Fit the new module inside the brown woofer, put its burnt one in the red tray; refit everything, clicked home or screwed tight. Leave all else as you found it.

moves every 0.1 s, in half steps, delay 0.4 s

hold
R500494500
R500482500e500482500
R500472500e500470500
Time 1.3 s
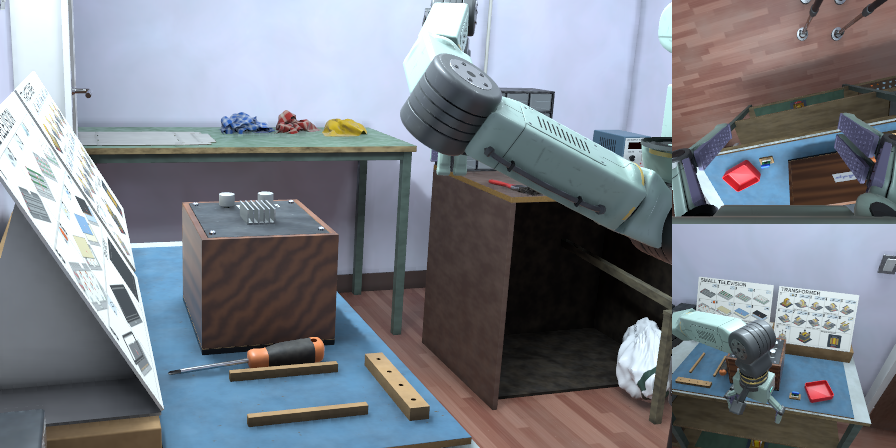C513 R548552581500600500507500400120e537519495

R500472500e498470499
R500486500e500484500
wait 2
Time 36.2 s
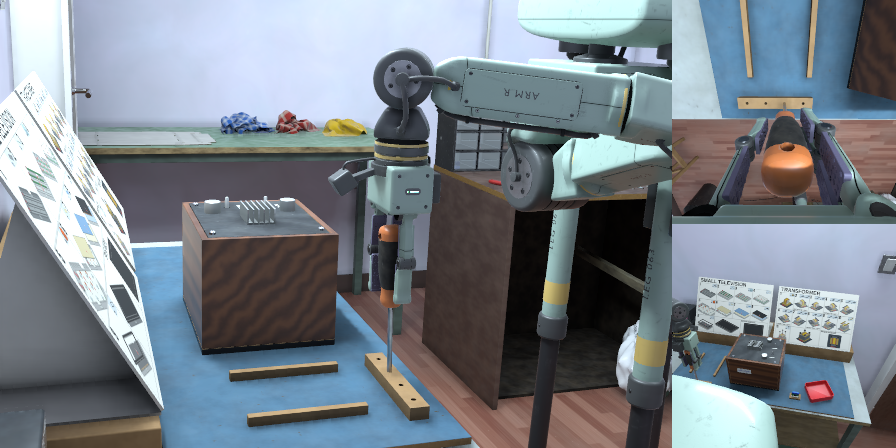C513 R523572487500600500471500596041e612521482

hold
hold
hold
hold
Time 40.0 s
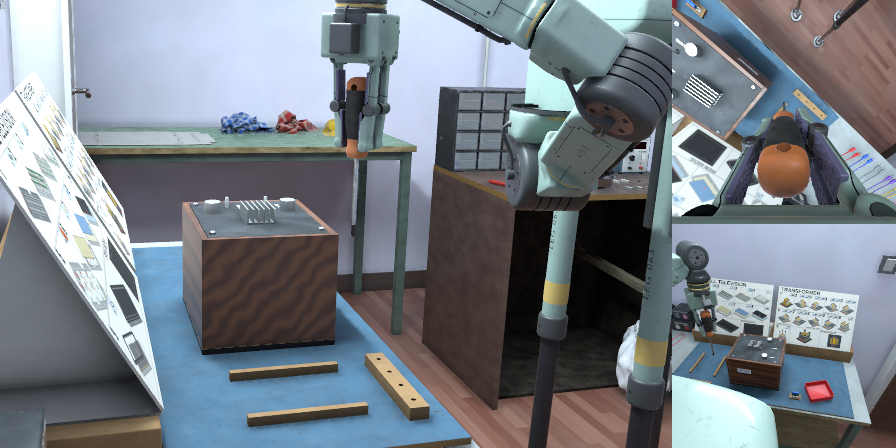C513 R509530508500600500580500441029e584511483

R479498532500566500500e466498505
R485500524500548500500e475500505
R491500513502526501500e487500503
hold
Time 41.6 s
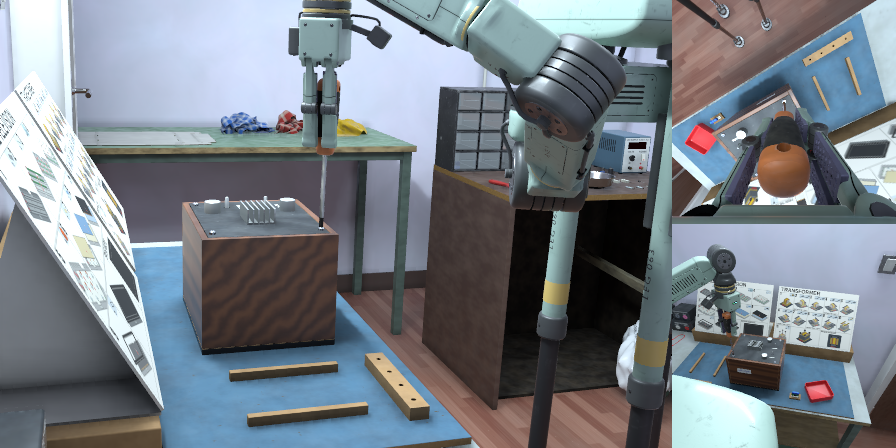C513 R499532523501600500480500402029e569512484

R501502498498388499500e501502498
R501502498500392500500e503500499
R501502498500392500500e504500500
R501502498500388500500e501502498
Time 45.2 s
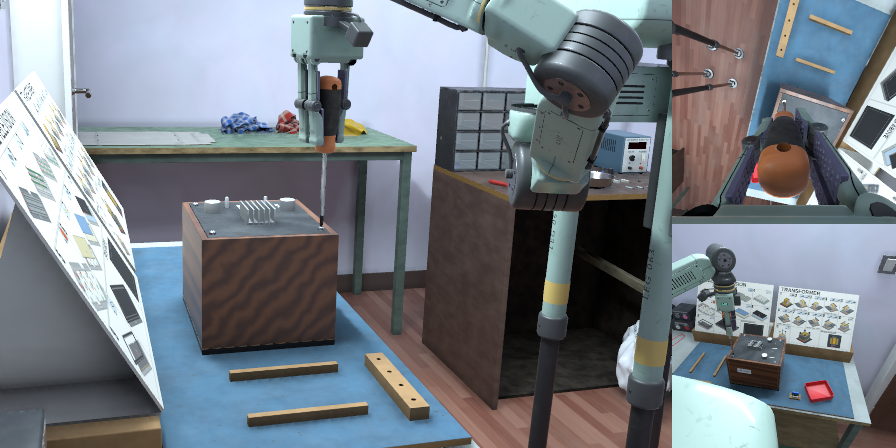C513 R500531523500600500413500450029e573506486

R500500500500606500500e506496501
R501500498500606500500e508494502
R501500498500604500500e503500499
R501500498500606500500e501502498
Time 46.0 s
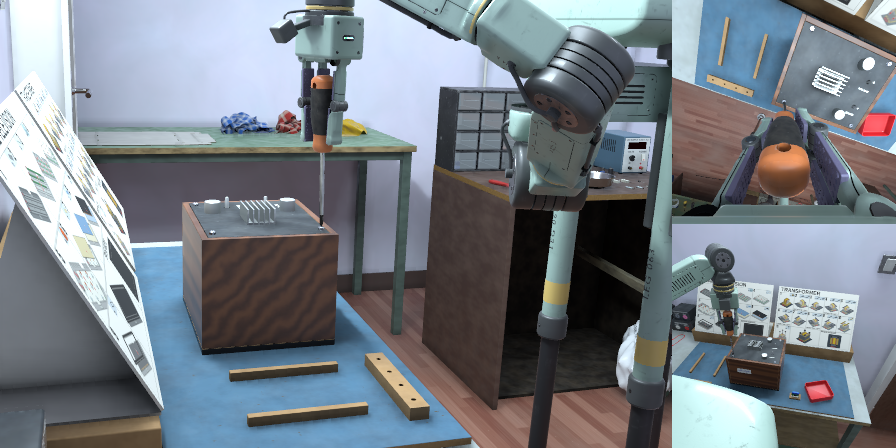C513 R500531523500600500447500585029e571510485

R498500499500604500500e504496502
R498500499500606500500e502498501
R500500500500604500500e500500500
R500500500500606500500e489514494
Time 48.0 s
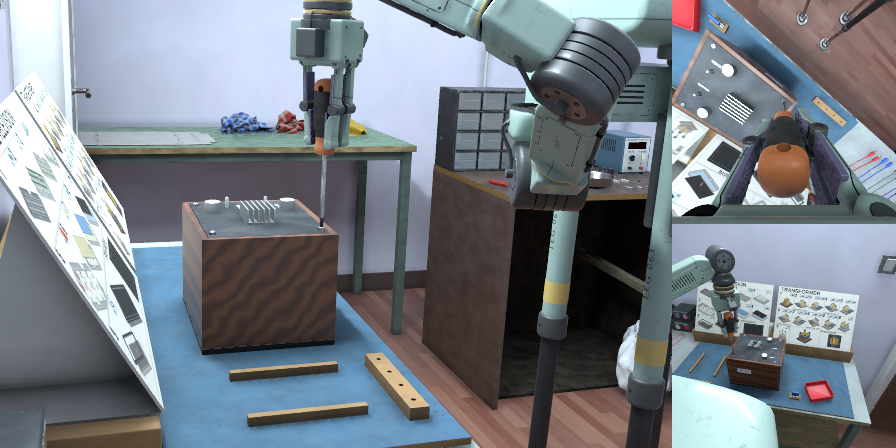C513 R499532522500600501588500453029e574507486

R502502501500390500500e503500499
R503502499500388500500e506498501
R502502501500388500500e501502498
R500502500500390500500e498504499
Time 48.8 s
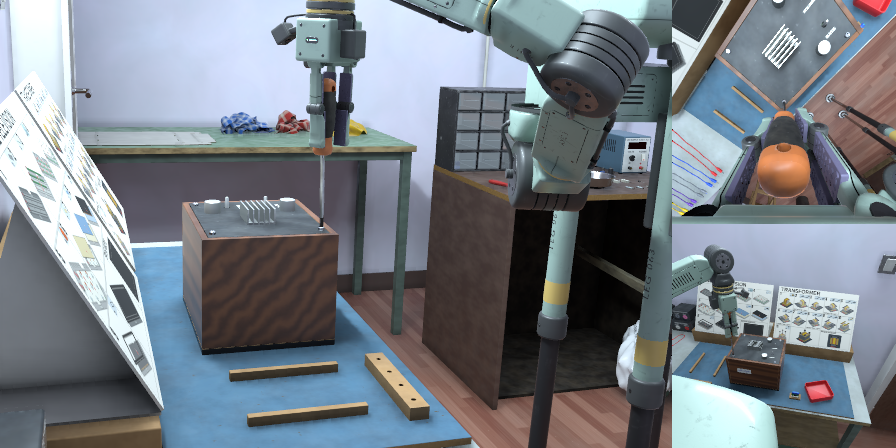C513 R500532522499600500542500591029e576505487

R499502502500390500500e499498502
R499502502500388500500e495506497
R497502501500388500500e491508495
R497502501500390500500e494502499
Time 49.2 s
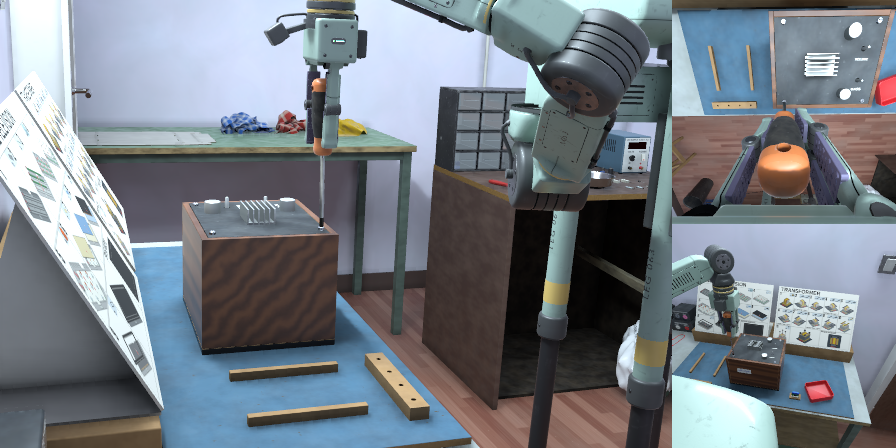C513 R500532523499600500454500589029e576505487

R498502499500388500500e499498502
R498502499500388500500e497500501
R498502499500390500500e499498502
R498502499498396499500e501494503
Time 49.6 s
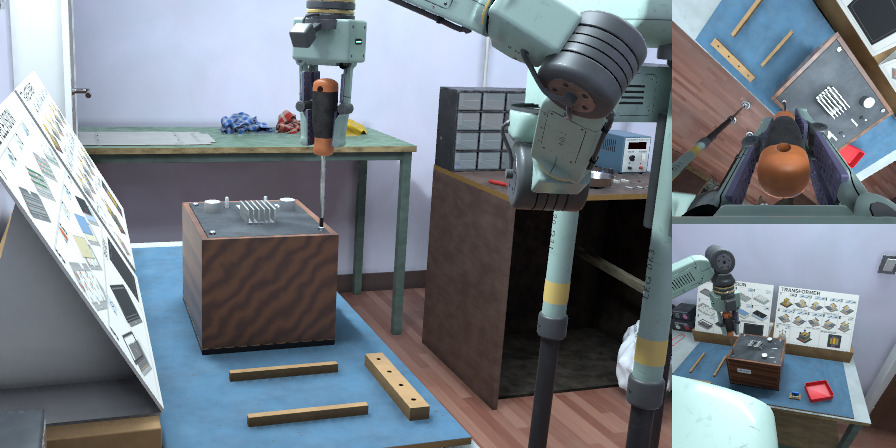C513 R500532523500600500404500527029e575505487

R500502500498434499500
hold
hold
R498502499500500500500
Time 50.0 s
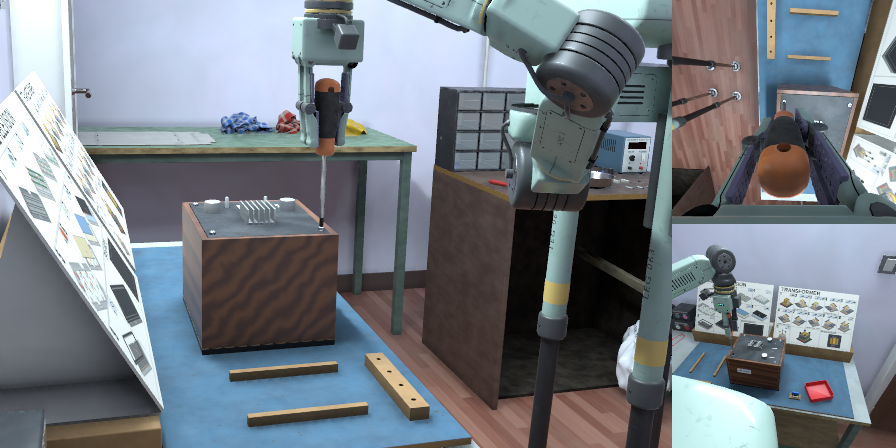C513 R499532523500600500410500457029e575505487

hold
R500502500500502500500
R500496500500512500500
R500492500500526500500
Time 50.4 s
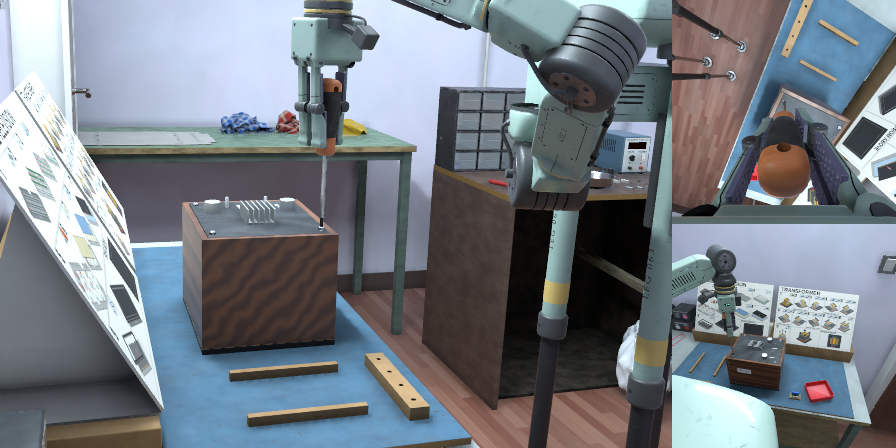C513 R499532523500600500426500433029e575504488

R500492500500558500500
R502496501500588500500
R500500500500602500500e481528488
R500500500498606499500
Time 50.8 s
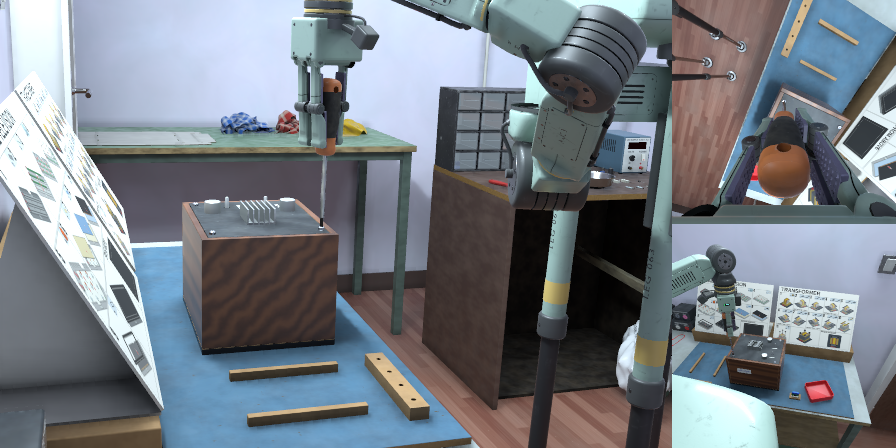C513 R499531523500600500424500435029e575504487

R502498501500606500500e488516494
R501500498500604500500e499506497
R501500498500606500500e504500500
R501500498500606500500e503502499
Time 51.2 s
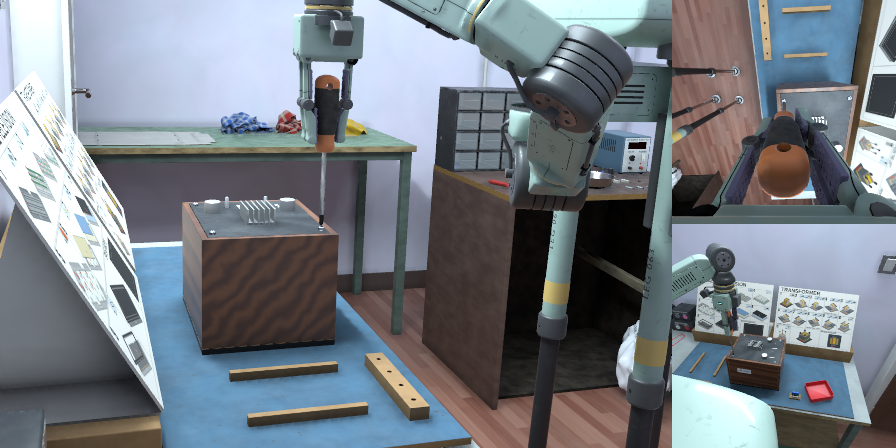C513 R499531523500600500400500495029e570511485

R500498500500606500500e503500499
R501500498500608500500e501502498
R501500498500604500500e501502498
R500500500500606500500e503500499
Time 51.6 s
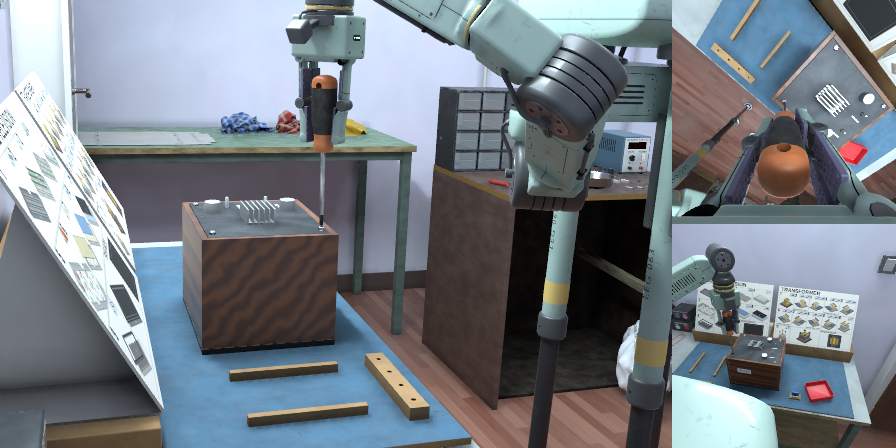C513 R500531523500600500425500566029e570512484

R500500500500604500500e502500501
R498500499500608500500e500500500
R498498499500606500500e500500500
R498498499500606500500e500498500
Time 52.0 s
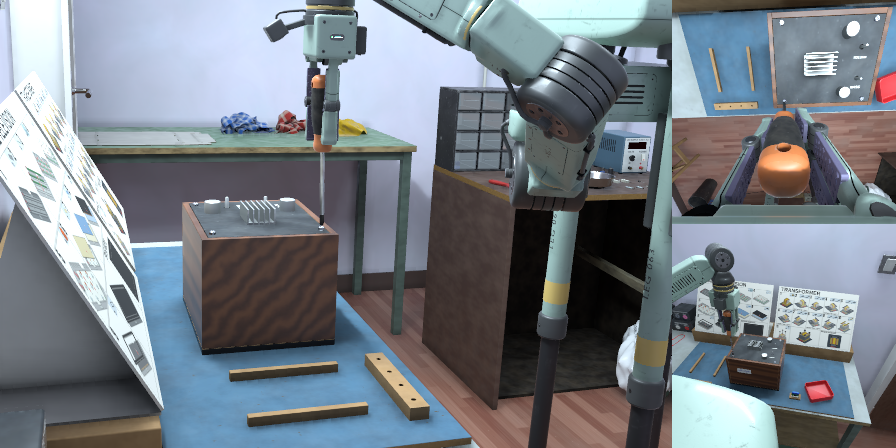C513 R500531522500600500493500600029e570512484

R500500500500606500500e500500500
R500500500500606500500e500500500
R500500500500606500500e499498502
R498500499501604498500e499496502
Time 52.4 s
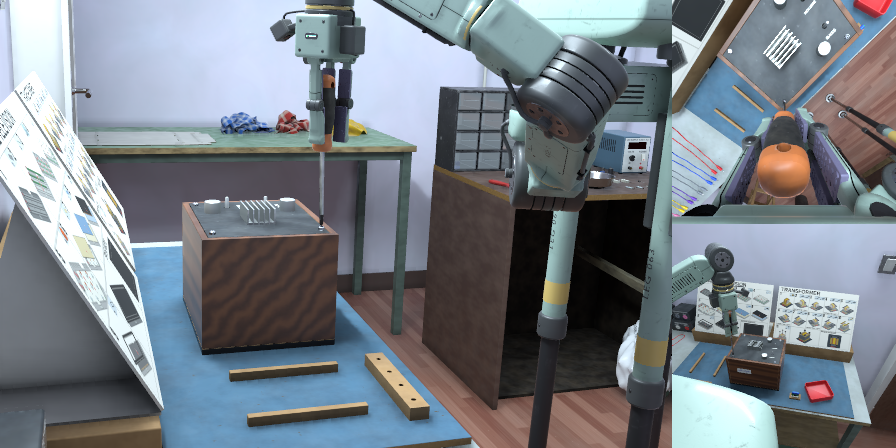C513 R500531522499600500565500576029e570512484

R498500499501604498500e499498502
R499500502500606500500e499498502
R499498502500604500500e499498502
R499498502500602500500e500498500
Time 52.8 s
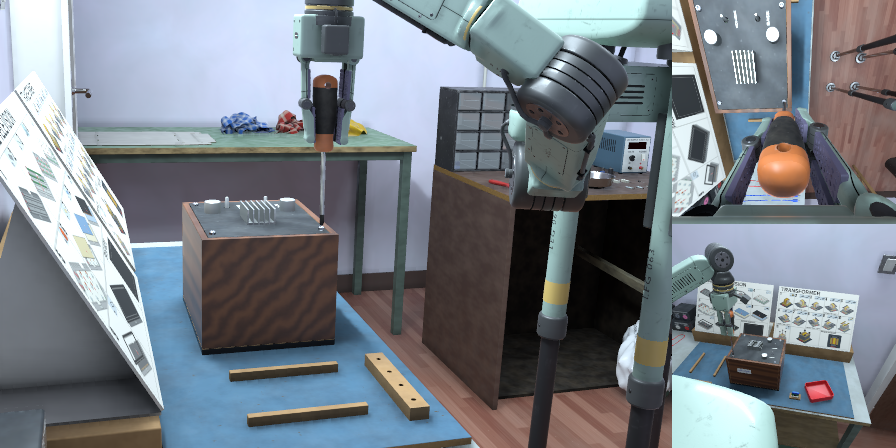C513 R499531522500600500600500507029e570512484

R500506500500578500500e499504497
R500512500500544500500
R500508500500480500500e516486504
R501504498500422500500e535458516
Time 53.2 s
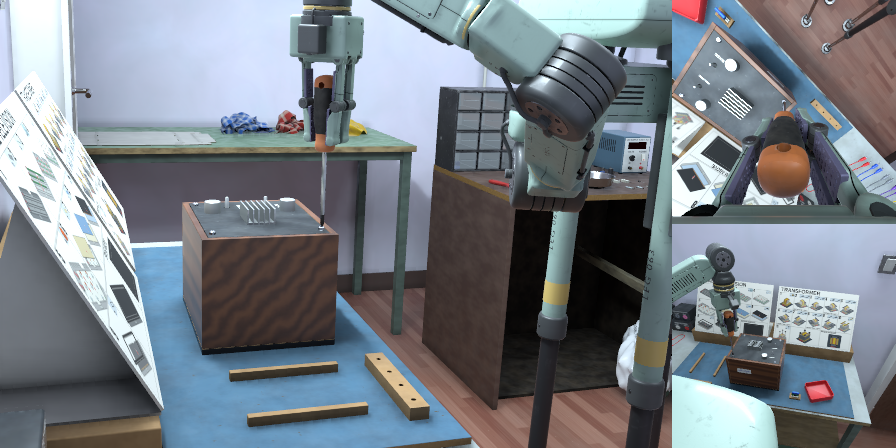C513 R499530522501600500577500436029e569512484

R501502498500394500500e534458517
R501502498498390499500e519474512
R500502500499388497500e504492505
R501502498498388499500e501502498
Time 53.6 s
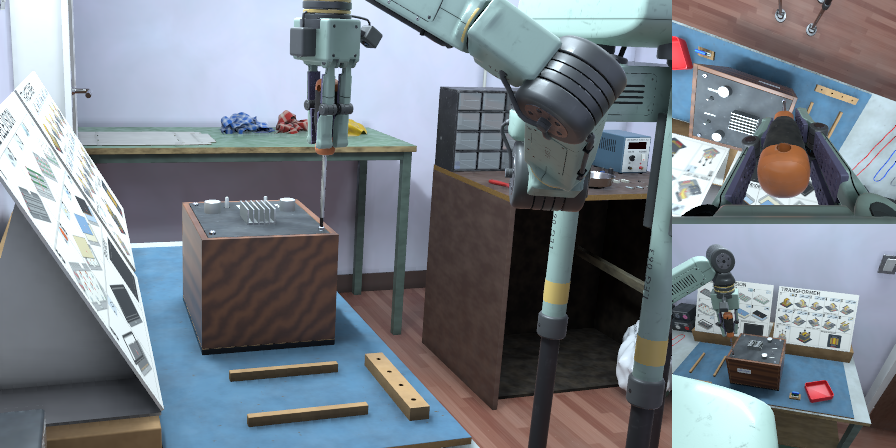C513 R499532522500600501570500428029e573508485

R503502499500390500500e503500499
R503502499500390500500e504498500
R502502501500390500500e500502500
R500502500498388499500e498502499
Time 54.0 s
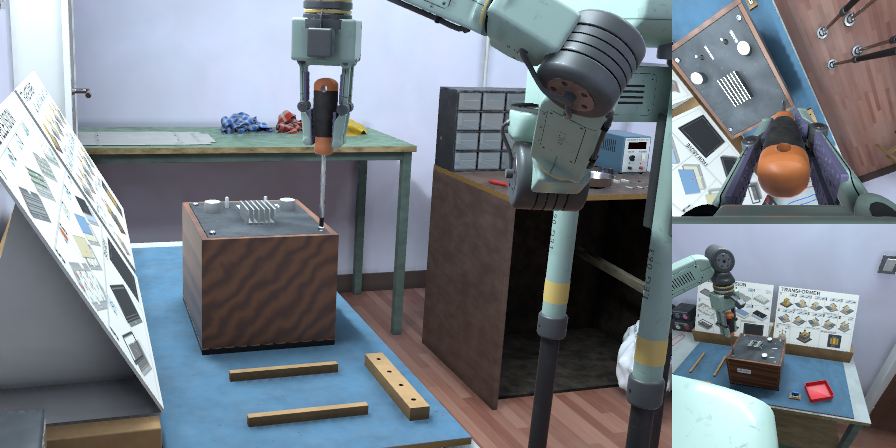C513 R499532522500600501600500491029e575505487

R500502500500388500500e500500500
R500502500500388500500e502496501
R501502503500390500500e500500500
R499502502500388500500e497502501
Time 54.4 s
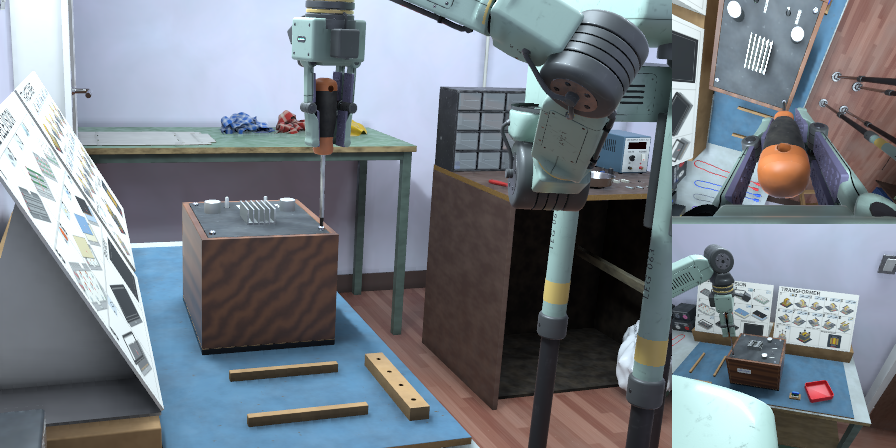C513 R500532522499600501575500566029e576505487

R499502502500390500500e499498502
R499502502500388500500e496502498
R499502502500388500500e496504498
R499502502500390500500e495506497
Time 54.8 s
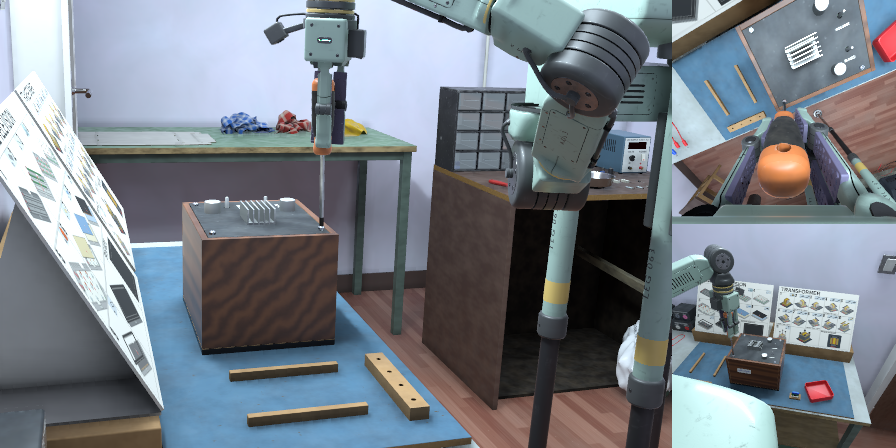C513 R500532522499600500503500600029e576505487

R497502501500388500500e494504499
R497502501500388500500e499498502
R498502499500390500500e501496503
R498502499500388500500e498502499
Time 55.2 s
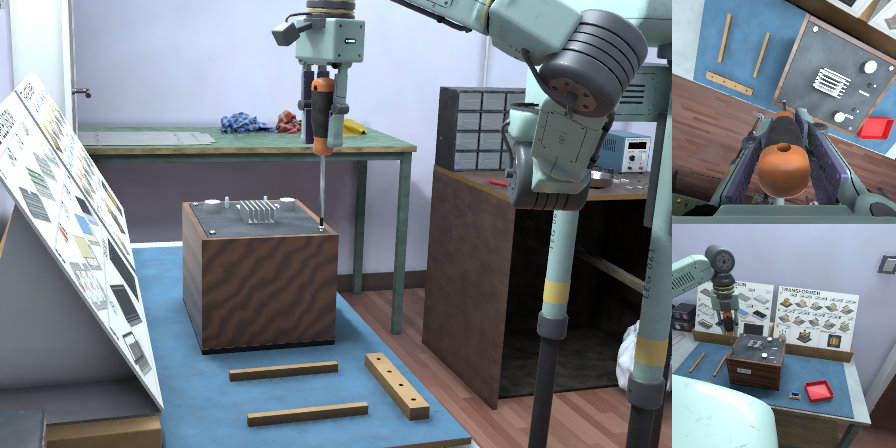C513 R500532523500600500422500563029e575505487

R498502499500388500500e500498500
R498502499498398499500e503494504
R500502500498434499500
R500502500500476500500
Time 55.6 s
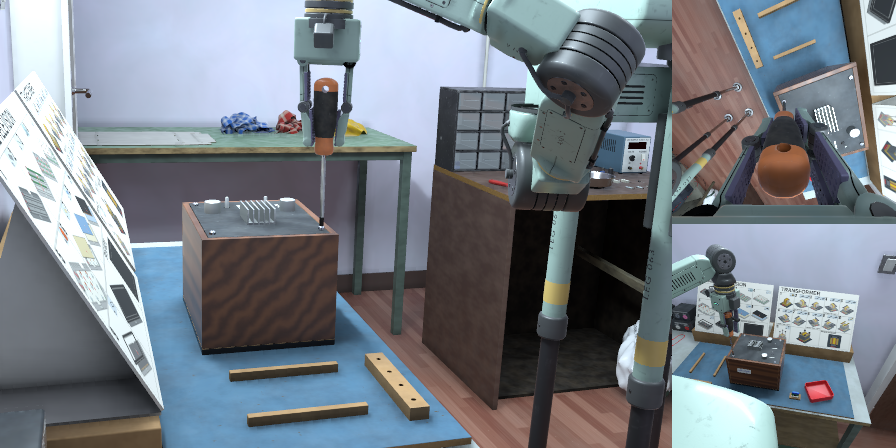C513 R500532523500600500400500496029e575505487

hold
hold
R500496500498510499500
R500492500498526499500
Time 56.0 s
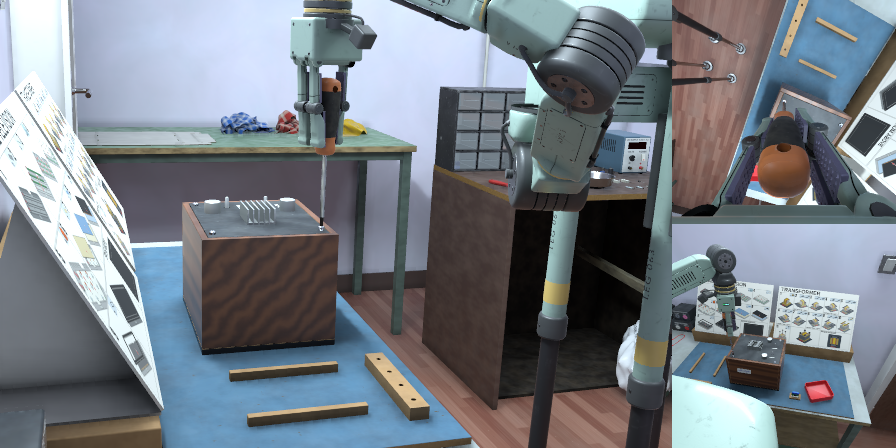C513 R499532523500600500426500433029e575504488

R500492500500558500500e476528485
R502496501500588500500e472540481
R500500500500604500500e483526489
R500500500500606500500
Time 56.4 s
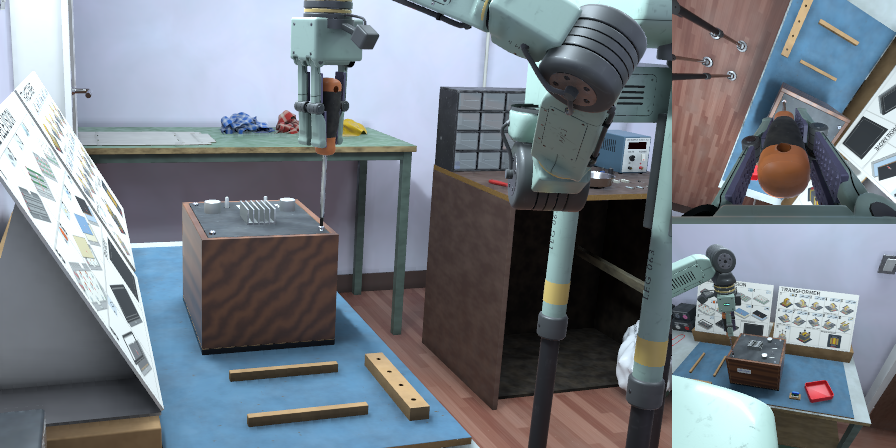C513 R499531523500600500425500434029e575504488

R502498501500604500500e489516494
R501500498500606500500e497506496
R501500498500606500500e503500499
R503500499500604500500e503500499
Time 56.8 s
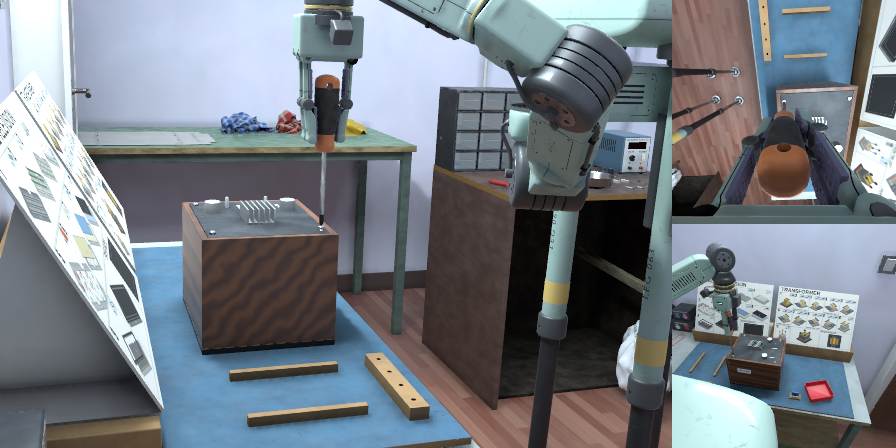C513 R499530523500600499400500494029e570511485

R501500498500604500500e503500499
R501498498500606500500e500500500
R500498500500608500500e500502500
R500500500500608500500e500500500
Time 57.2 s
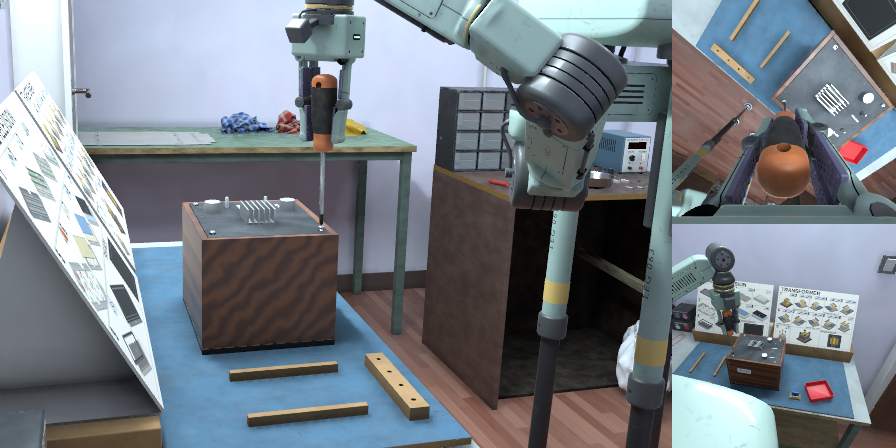C513 R500531523500600500425500566029e570512484

R498500499500604500500e500500500
R498500499500604500500e500500500
R498500499500606500500e500500500
R498500499500606500500e502498501
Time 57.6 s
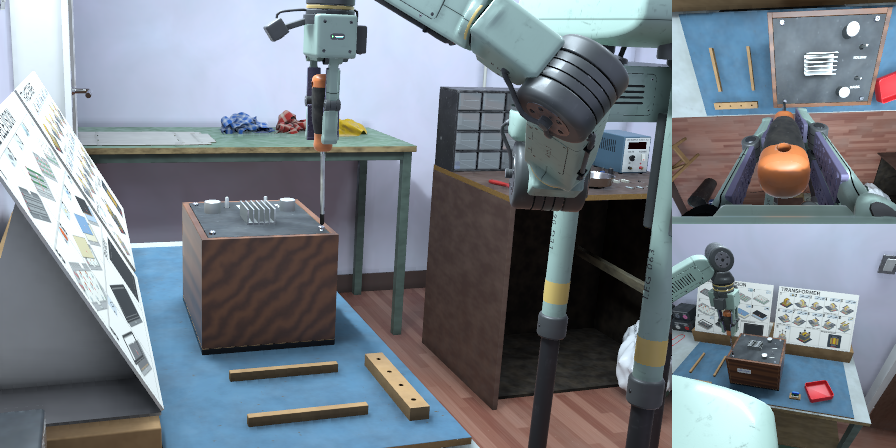C513 R500530523500600500484500599029e570512484

R500500500500606500500e502498501
R500498500500606500500e500498500
R500498500500606500500e500498500
R498500499500608500500e499498502
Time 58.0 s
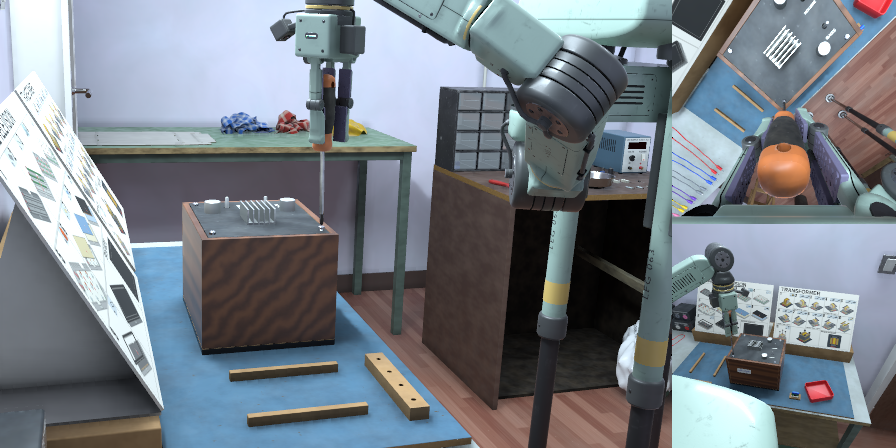C513 R500530522500600500565500576029e570512484

R498500499501604498500e499498502
R500500500501606498500e497498501
R499500502500604500500e499498502
R499500502500602500500e500500500
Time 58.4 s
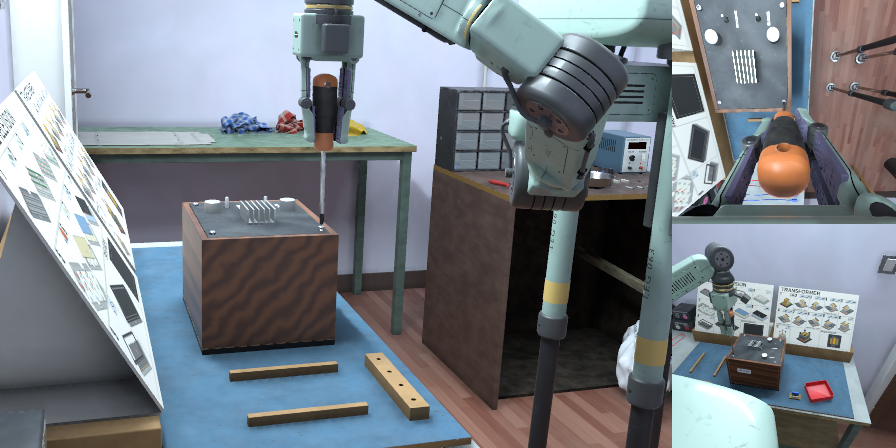C513 R499530522500600500599500517029e570512484

R499504502500578500500e498504499
R500510500500542500500
R500508500500480500500e516486504
R501502498500422500500e533458515
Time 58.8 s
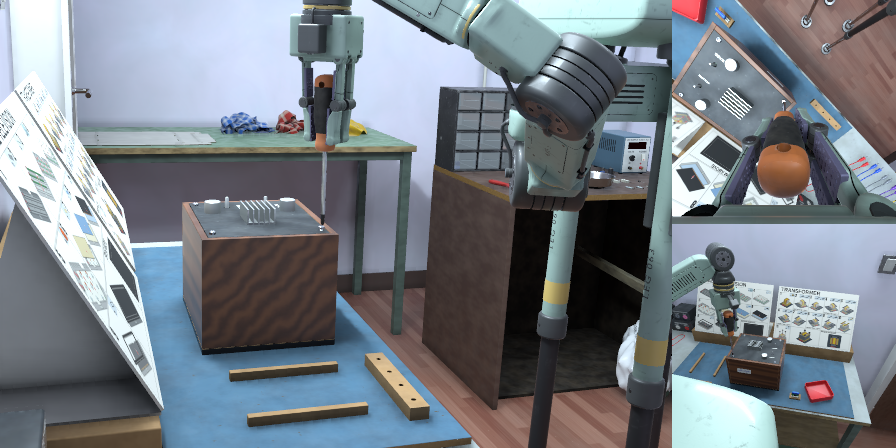C513 R499531522501600500582500443029e569512484

R501502498500394500500e534458517
R501502498498390499500e520474513
R500502500498388499500e507492504
R501502498498388499500e501502498
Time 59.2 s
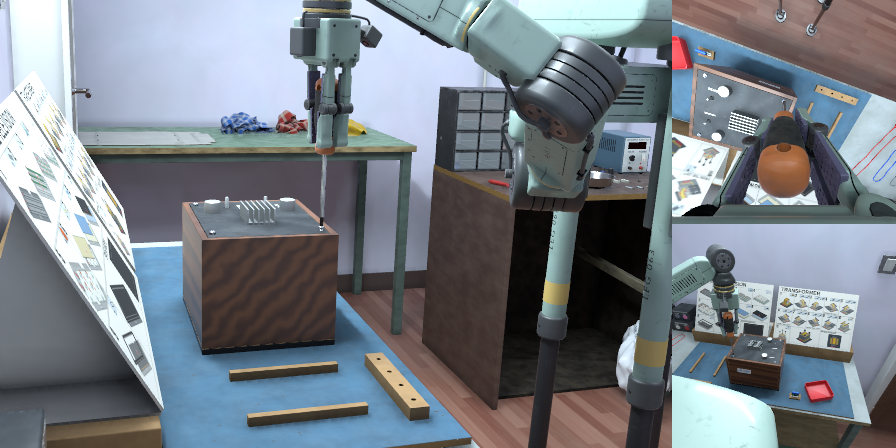C513 R499532523500600501563500422029e570511484

R503502499500388500500e503500499
R503502499500390500500e504498500
R502502501500388500500e501502498
R500502500498390499500e498502499
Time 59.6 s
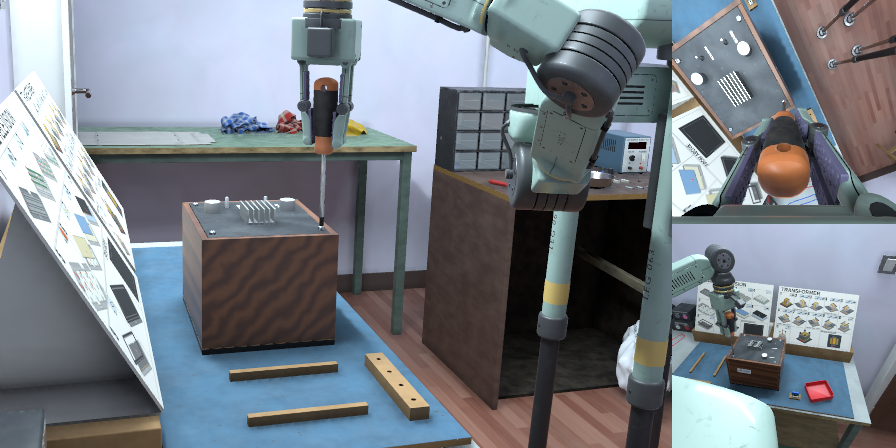C513 R499532522500600501600500491029e575505487

R500502500500390500500e499498502
R500502500500388500500e504498502
R500502500500390500500e498502499
R499502502500390500500e493508496
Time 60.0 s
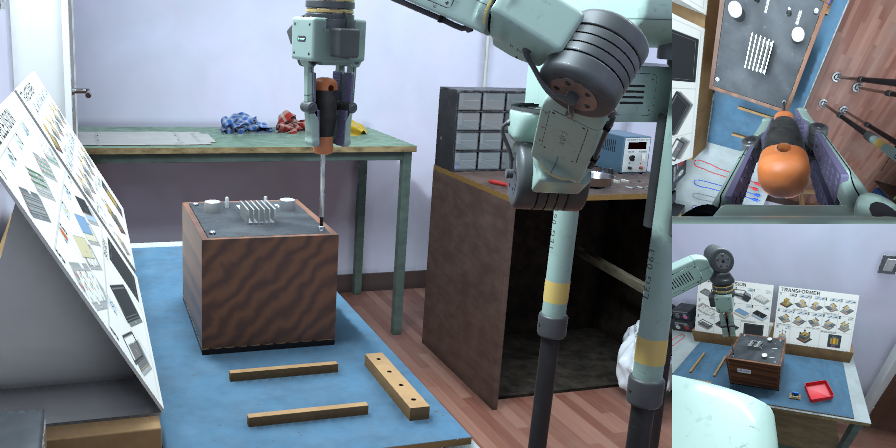C513 R500531522499600501568500574029e576505487

R499502502500388500500e493508496
R499502502500386500500e498500499
R499502502500388500500e502498501
R499502502500390500500e498502499
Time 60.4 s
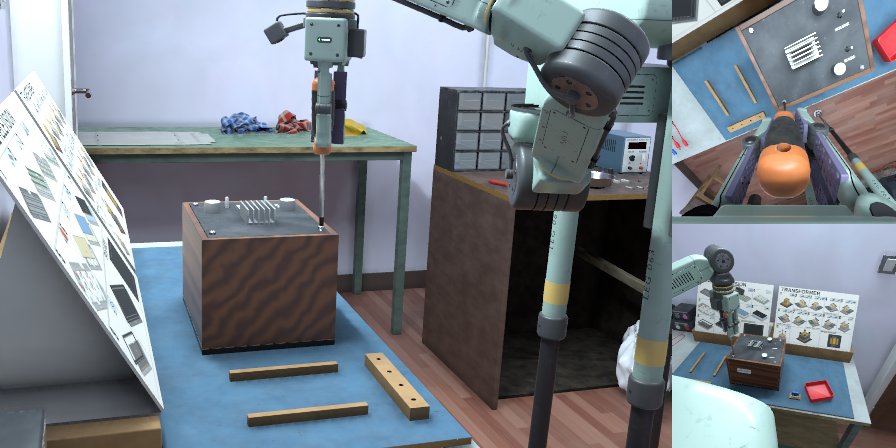C513 R500531522499600500503500600029e576505487

R500502500500390500500e496504498
R498502499500390500500e497498501
R498502499500390500500e499496502
R497502501498390499500e497500501
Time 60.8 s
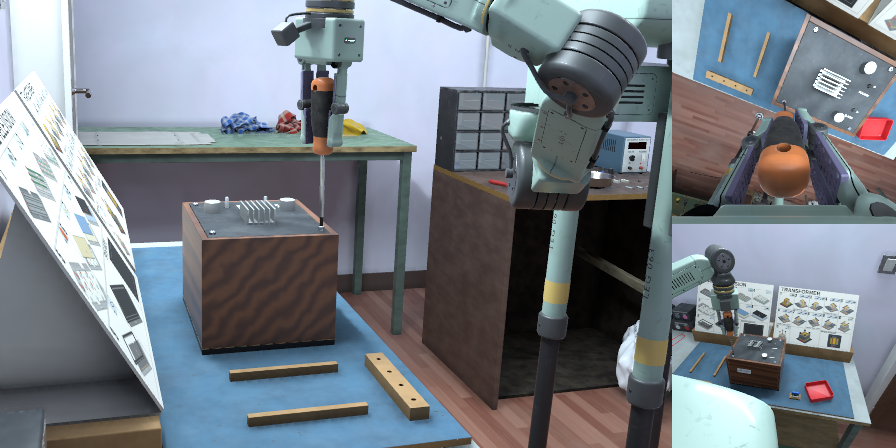C513 R500531523500600500428500570029e575505487

R498502499498386499500e499498502
R498502499500396500500e503496504
R500502500500432500500
R500502500
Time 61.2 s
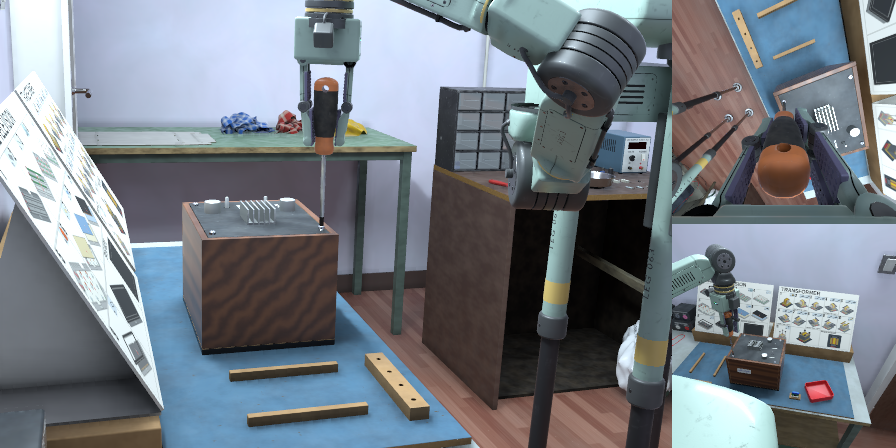C513 R500531523500600500400500497029e575505487

hold
hold
R500496500500510500500
R500492500500526500500
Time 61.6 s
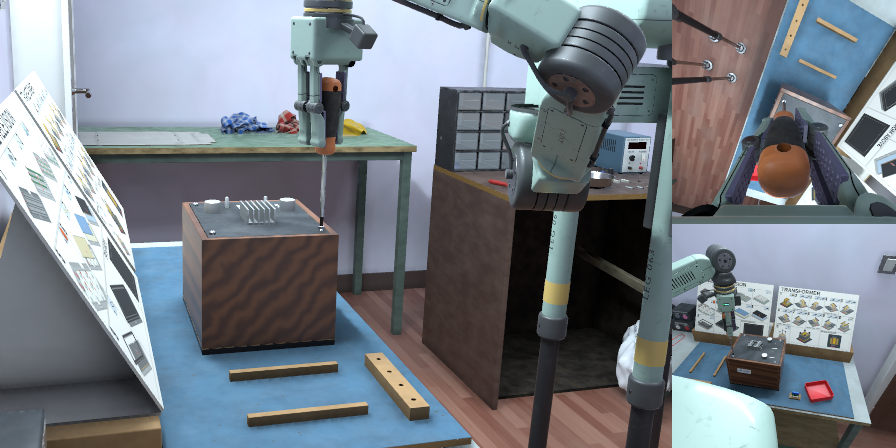C513 R499531523500600500425500433029e575504488

R500492500500558500500e476528485
R500496500500588500500e469538482
R500500500500604500500e481526488
R502500501498604499500
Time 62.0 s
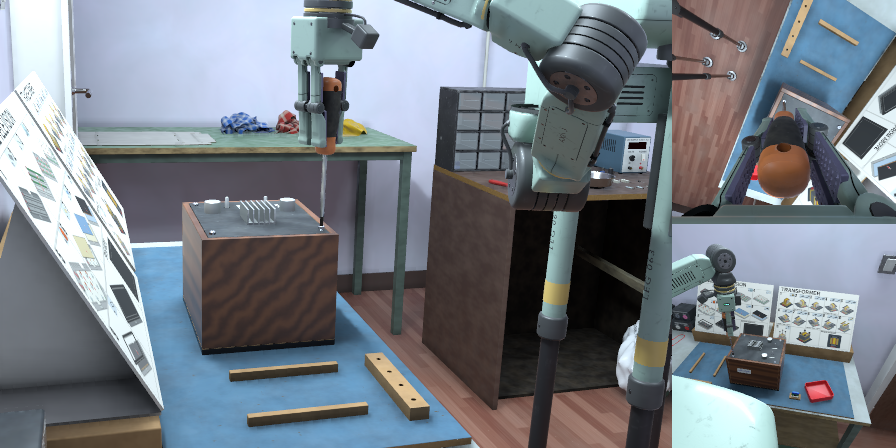C513 R499531523500600500423500436029e575504488

R502498501500606500500e489516494
R501500498500604500500e499506497
R501500498500604500500e503500499
R503500499500606500500e503502499
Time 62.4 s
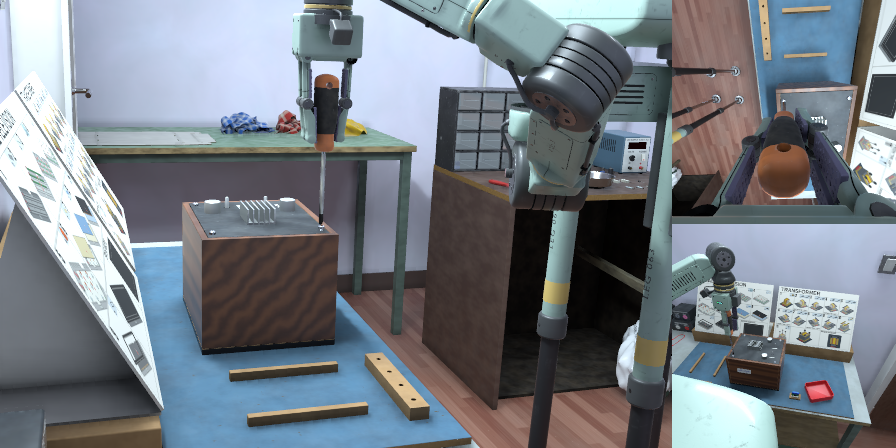C513 R500530523500600500400500495029e570511485

R501500498500606500500e503502499
R501498498500606500500e503500499
R500498500500606500500e501500498
R500500500500606500500e500500500
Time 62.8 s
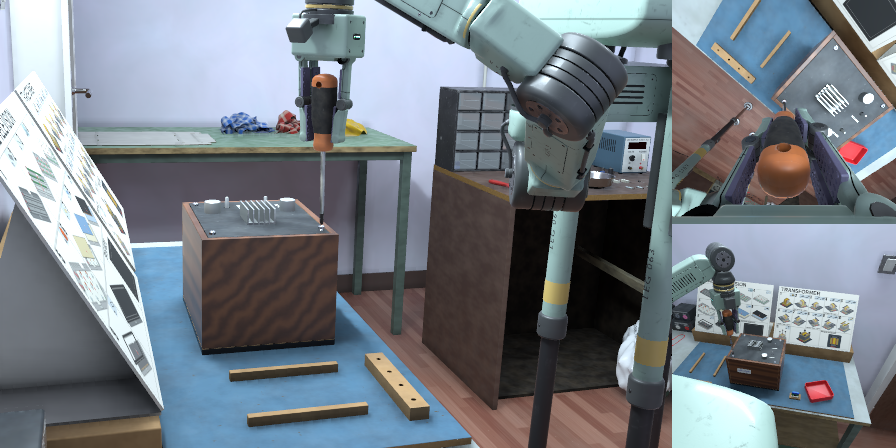C513 R500530523500600500419500558029e570512484

R498500499500606500500e500500500
R498500499500606500500e500500500
R498500499500606500500e500500500
R498500499500606500500e500500500
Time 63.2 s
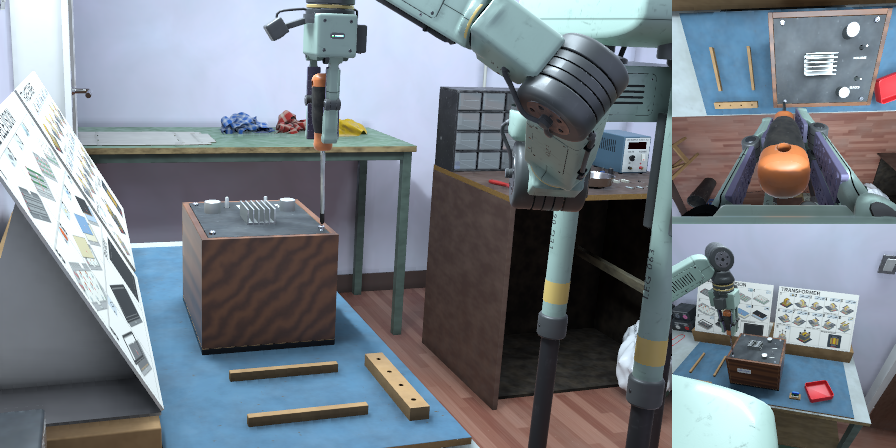C513 R500530523500600500493500600029e570512484

R498498499500606500500e502498501
R500498500500606500500e502498501
R500500500501606498500e500500500
R500500500501606498500e499498502
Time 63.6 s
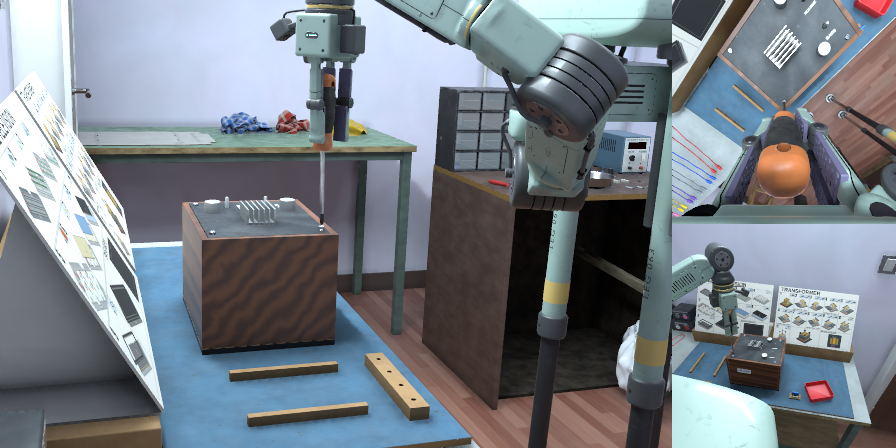C513 R500530522500600500557500582029e570512484

R498500499500604500500e499498502
R497498501500606500500e500498500
R499498502500604500500e500498500
R499502502500602500500e500500500
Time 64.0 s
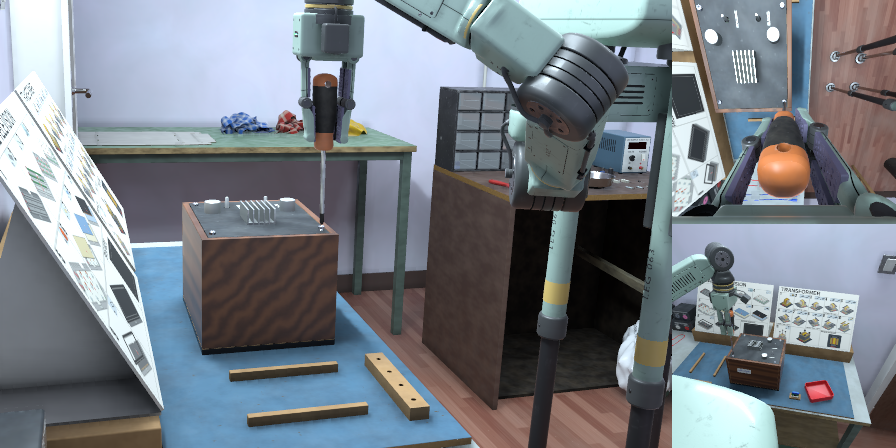C513 R499530522500600501600500508029e569512484

R500506500500576500500e499506497
R500510500500542500500e499506497
R500508500500480500500e516486504
R501504498500422500500e531462514
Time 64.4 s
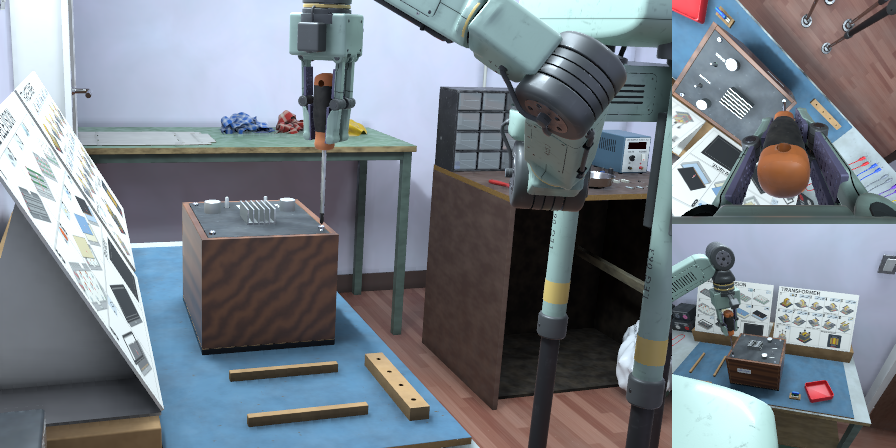C513 R499530522500600500582500443029e569511484

R501502498500396500500e530462516
R501502498498388499500e522472514
R500502500498390499500e509490505
R501502498500390500500e503502499
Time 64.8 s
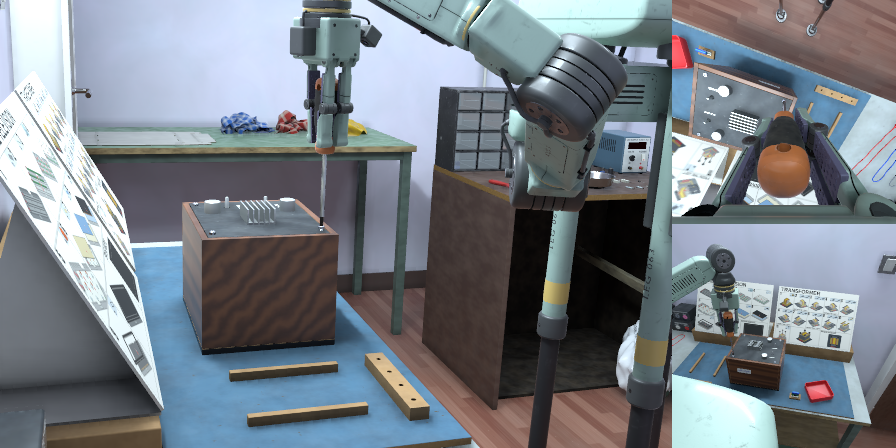C513 R499531523500600500564500423029e570511485

R503502499500390500500e503500499
R503502499500388500500e504498500
R502502501498388499500e500500500
R500502500498392499500e498502499
